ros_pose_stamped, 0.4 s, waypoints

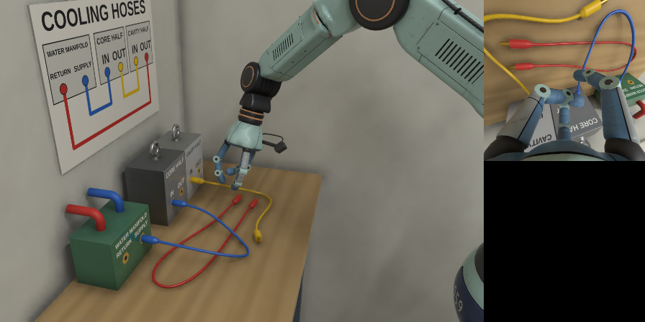R 521 -292 98, 23 25 -94, 62 70 34, 33, tips 0 23 116, 22 13 147, -22 12 146. Base. Camera 401 604 565, 10 -90 -41, -99 -11 0
pose: {position: {x: 0.5205, y: -0.2922, z: 0.0982}, orientation: {x: 0.350, y: 0.920, z: 0.163, w: 0.064}}
gripper: {position: 0.0327}
thumb: {thumb_x: 0.0000, thumb_y: 0.0232, thumb_z: 0.1160}
index: {index_x: 0.0217, index_y: 0.0125, index_z: 0.1467}
middle: {middle_x: -0.0217, middle_y: 0.0122, middle_z: 0.1462}
base: {forward: 0.0000, left: 0.0000, turn_left: 0.000}

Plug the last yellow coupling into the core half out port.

pose: {position: {x: 0.4836, y: -0.2487, z: 0.0972}, orientation: {x: 0.106, y: 0.974, z: 0.201, w: 0.026}}
gripper: {position: 0.0328}
thumb: {thumb_x: 0.0000, thumb_y: 0.0230, thumb_z: 0.1155}
index: {index_x: 0.0216, index_y: 0.0124, index_z: 0.1467}
middle: {middle_x: -0.0216, middle_y: 0.0121, middle_z: 0.1463}
